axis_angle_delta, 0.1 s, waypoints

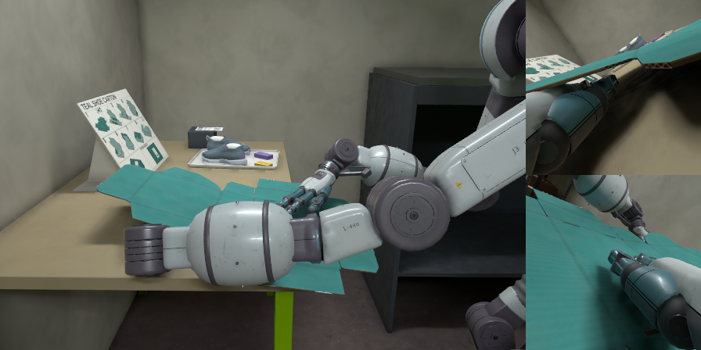R 602 -164 729, 21 27 -94, 59 73 35, 37, tips 72 128 92, 38 177 119, 7 193 121. L 917 86 728, 11 -46 -88, -20 86 -48, 35, tips 72 -128 91, 37 -177 120, 6 -189 125. Base. Camera 636 969 1217, 8 -95 -29, -100 -8 1

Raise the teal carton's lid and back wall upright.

right position: -0.2 0.0 -1.8; rotation: -0.76 0.65 -0.11 0.8; gripper: 2.4; thumb: 0.1 0.0 0.0; index: 0.0 0.0 0.0; middle: 0.0 -0.4 0.5
left position: 0.2 -3.0 2.0; rotation: -0.99 0.11 0.03 0.7; gripper: 3.5; thumb: 0.0 0.0 0.0; index: 0.0 0.1 0.0; middle: 0.0 0.0 0.0
base: 0.0 0.0 0.0
